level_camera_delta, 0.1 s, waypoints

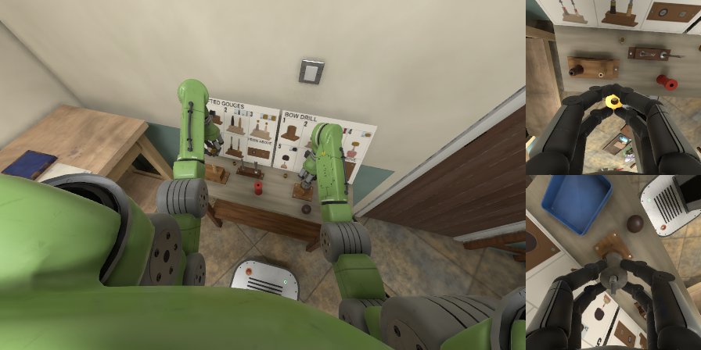R 201 653 390, 1 100 0, -76 0 -65, 17, tips 18 -16 147, 18 18 146, -18 18 147, -18 -17 146. L -206 566 470, 0 100 0, 98 0 -22, 0, tips 20 3 145, 18 -5 146, -18 -7 146, -18 9 147. Base. Camera 801, 0 85 53, 100 0 0

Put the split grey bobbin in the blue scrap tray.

R500500500500499500484t500518492i500476489m500475488r500523489 L501500500500501500500t499496497i500508497m500508496r500489496 B500501500
